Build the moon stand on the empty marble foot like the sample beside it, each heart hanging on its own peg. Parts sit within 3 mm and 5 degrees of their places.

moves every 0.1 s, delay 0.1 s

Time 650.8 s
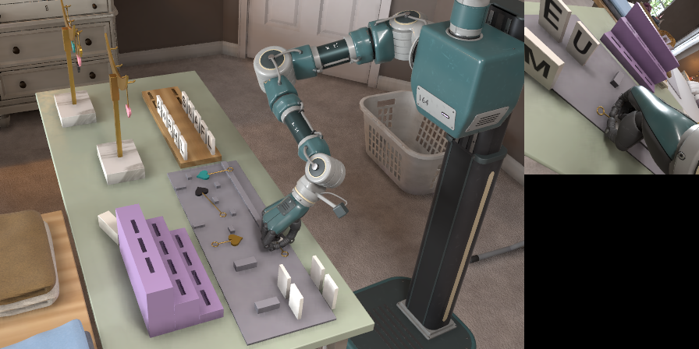C536 R523753519496600508412500452000t517539607i519553608m506543574r490540566l479539559e518678601

Rt501506495i502492495l501500497
Rm500500497r500500497
Rt501508496m500500497r500500497l501501497
Rt500508496m500500497r500500497
Rm500500497r500500497l500500498
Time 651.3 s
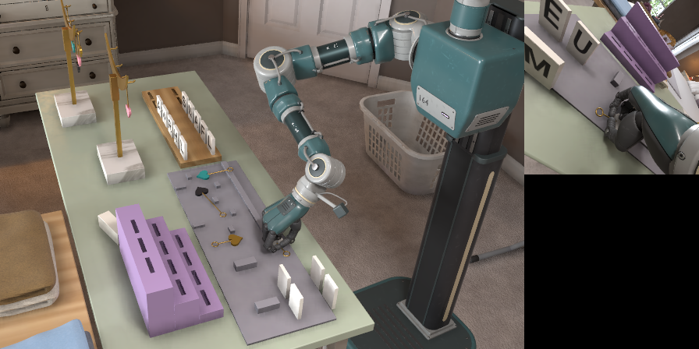C536 R523753519496600508412500452000t518539606i521552607m506544570r490540562l479540555e518679601

Rm500500497r500500497l500500498
R501499500
R501497500m500500497r500501497l500501498
R501494500
R501490500
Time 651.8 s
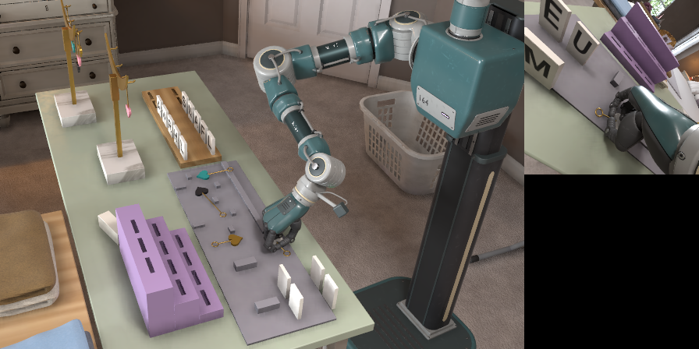C536 R523752519496600508412500452000t518539606i522552607m506544565r490540558l479540552e518678601

R499485502499501500500t501507496i499493496m500501498r500501499l500501499
R497481506499503500500
R492479516499507500500
R486481524499510501500r499502499e497488522
R483491527499511501500e499493523
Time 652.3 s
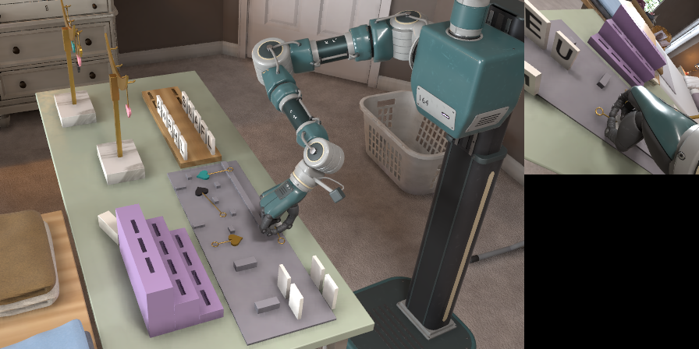C536 R520744524496600507409499459000t518539606i519553608m506545563r490542556l478542551e516675606

R484503526500510500500e501499521
R489509518500507500500e502503514
R495509509500504500500
R499506503
R501502501500501501500
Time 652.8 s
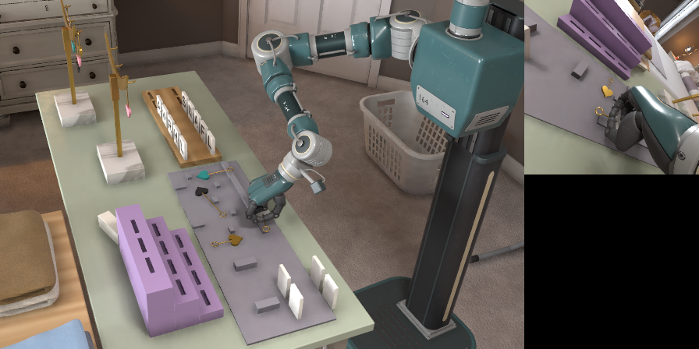C536 R513746534497600506404499471000t518539606i519553608m506545563r490543556l478542551e516674615

hold
hold
R501501499497498500500
R501503499494495500500
R501506501491492500500
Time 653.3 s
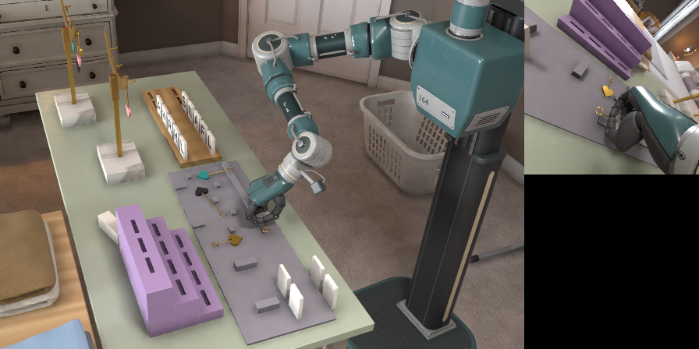C536 R513746533496600503405498470000t518539606i519553608m506545563r490543556l478542551e517674616

R501508501488491501500
R502509501488491501500
R502508500490492500500
R501506500494495500500
R501504500497498500500t501505497i501494496
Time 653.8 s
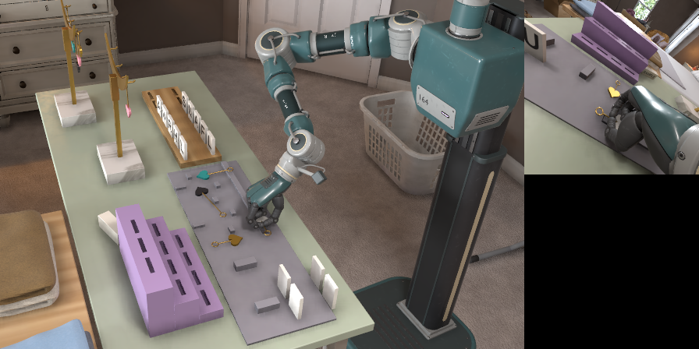C536 R513750533497599484410491457000t518539606i519553608m506545563r490543556l478542551e519677628

Rt500502499i500498499
Rt500499500i500501500
hold
Rt500497500i500502500
Rt500497500i500503500
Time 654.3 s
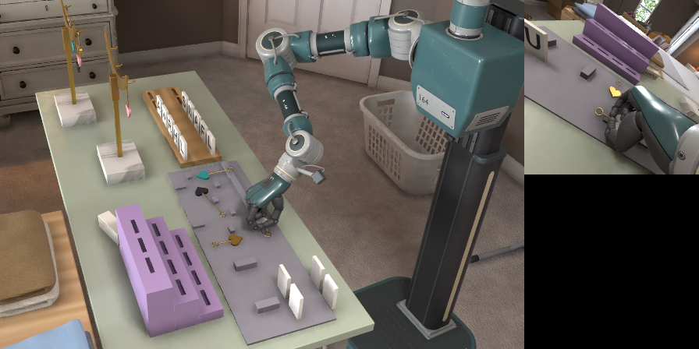C536 R513751533498598483411490456000t517538606i519553608m506545563r490543556l478542551e520678629

Rt500493500i499507500m500500502r500499501l500499501
Rt500492501i499507500m500499506r500499502l500500503
Rt500493501r500498506l500499503
Rt500495501m500500506r500499504l501498506
Rt500497501m500500506r501497504
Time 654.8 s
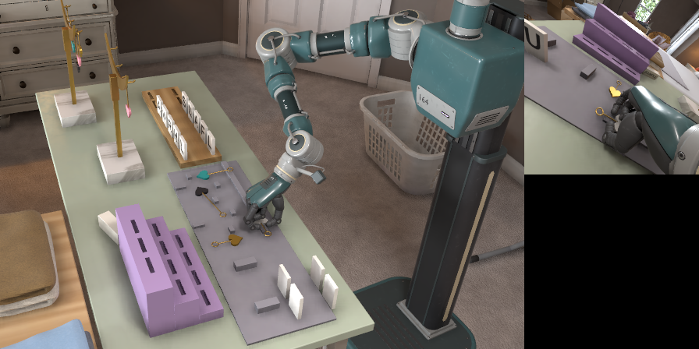C536 R513751533498598483411490456008t517529606i518561608m506543568r490541560l478541554e520678629

Rt500503500r500498503l500500503
Rr500499503l500500502
Rt500504500
Rt500502499
Rm500500501r500501501l501500501
R501498499t500502499r500501501
R500495500501500501500t500498500i499503500r500501501
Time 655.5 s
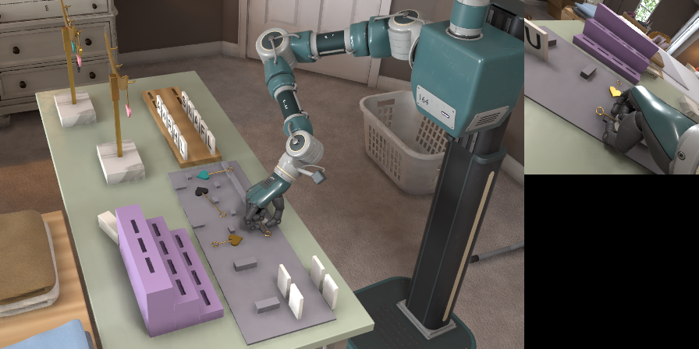C536 R514751533498598483411490456006t517531606i518562608m507543574r490539565l478539559e520678629

R500492501505501501500t500492501i499509500e495490493
R500491502510502501500t499487501i498514500e493489487
R501493502514502502500t497487501i498513500e493491480
R500495503517502503500t498492500e493492475
R499497504518503503500e494493471
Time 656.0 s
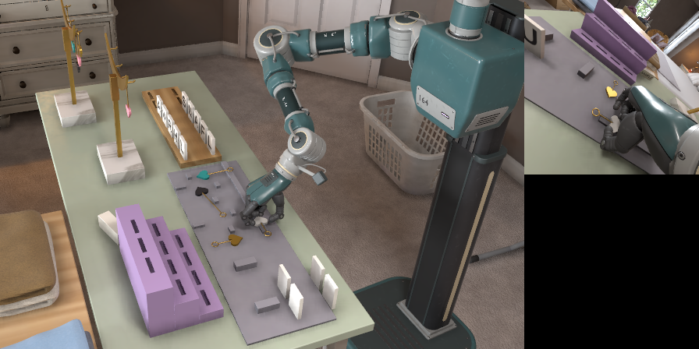C536 R513748535495600495410494457025t516519607i516575608m507543574r490540566l479539560e518674624

R500499504517503503500t501499500e495494473
R500499503513502503500
R500499501509501502500
R501500501505501501500
hold
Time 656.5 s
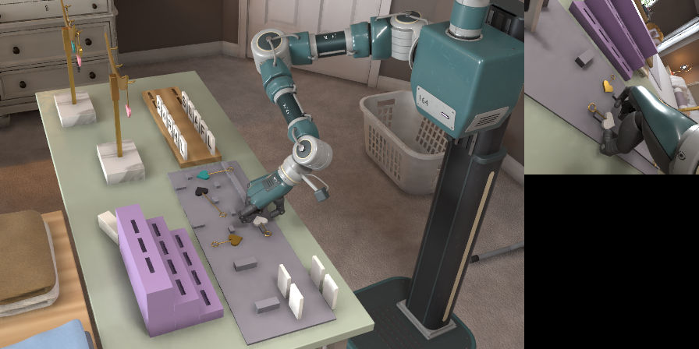C536 R512747537490597522408499460030t516516607i516578608m507543574r490540566l479539560e516672612

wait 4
R501500500
hold
R501500500
hold
hold
R501505500501500499500
R501509502
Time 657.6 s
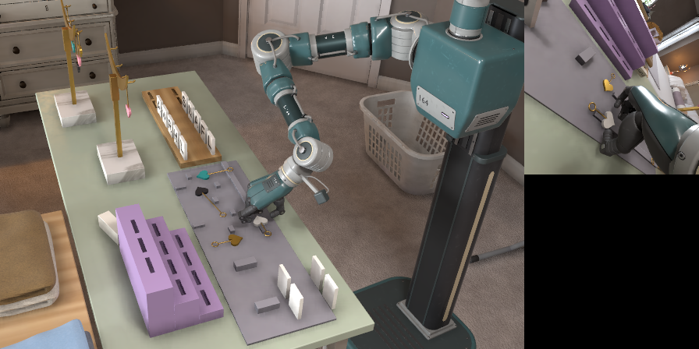C536 R512748538490597523408500460030t516516607i516578608m507543574r490540566l479539560e516672611

R501510502
R501508501
R501505500
hold
hold
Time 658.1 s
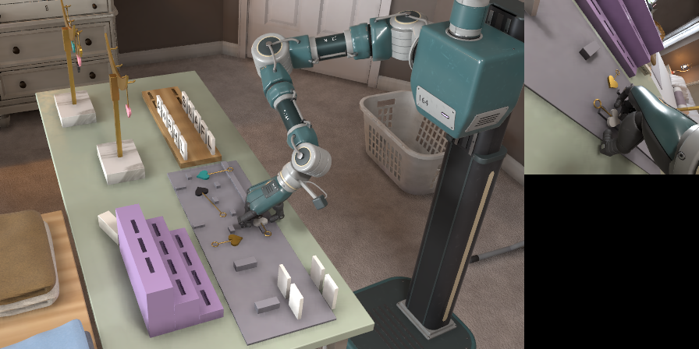C536 R512752538491597524408501460030t516516607i516578608m507543574r490540566l479539560e516674611

Rt500501499i500498500
Rt501507499i501492500
Rt501511499i501489500
Rt500502499i500499499
Rt500502499i500498498m500500498r500500499l500500498
Rt500505498i501495497m500500497r500500497
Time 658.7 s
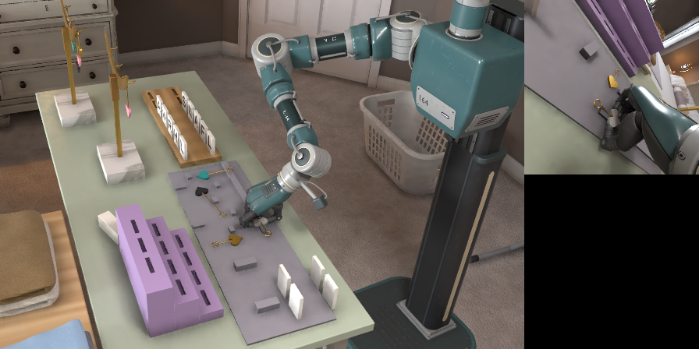C536 R512752538490597524408501460020t517522607i517571608m507543574r490540566l479539560e516674611

Rt500507499i501493498m500500497l501500497
Rm500500497r500500497
Rt501508498i501493498m500500497r500500497l501500498
Rm500500497l500500498
Ri501492498m500500497r500500497l500500498
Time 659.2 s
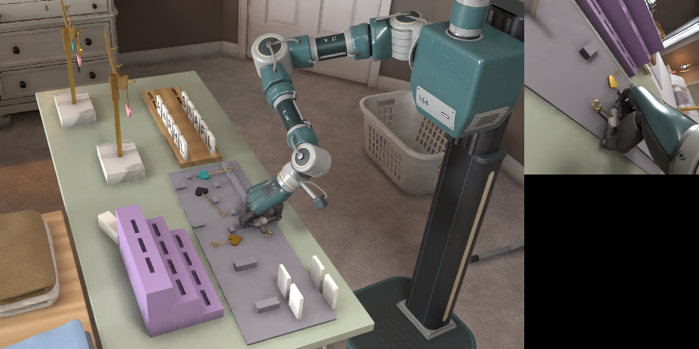C536 R512752538490597524408501460018t516524606i517570607m507544570r490540562l479539556e516674611

Rm500500497l500500498
R501498500m500500497r500501497l500501498
R500495500
R497490503498501501500m500501497l500501498
R493484507496503502500
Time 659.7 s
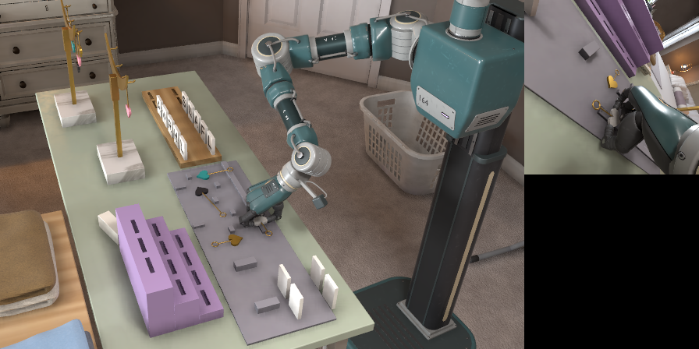C536 R512751539491597524408501460018t517524606i517570607m507544565r490541558l479540553e516674611

R483477517492507503500r499501499l500501498e501488529
R472472527487510505500e504484544
R466471534483513507500e510488555
R464472537481514508500r500502499e515490556
R463475538480515508500e519492554
